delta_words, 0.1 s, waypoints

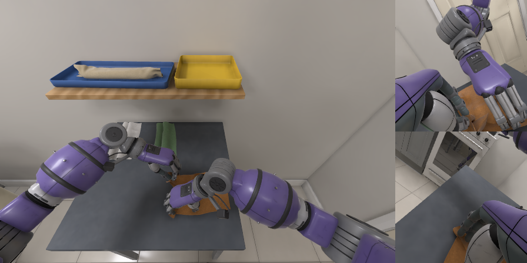R -47 546 179, -2 100 0, -100 -2 -3, 53, tips 15 12 124, 22 81 125, 4 79 125, -12 78 122. L -92 475 261, 24 96 -14, -97 24 -4, 0, tips 16 -42 123, 21 -56 125, 5 -55 125, -13 -52 122. Base. Head 0 45. Camera 561, 0 70 71, 100 0 0

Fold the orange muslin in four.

R left 4 down 1 tipaway 0 open 8t500496500i500504500m500506500r500504500 L right 0 tipnear 1t501488495i499507498m500503499r500499500 B500501500 E500498
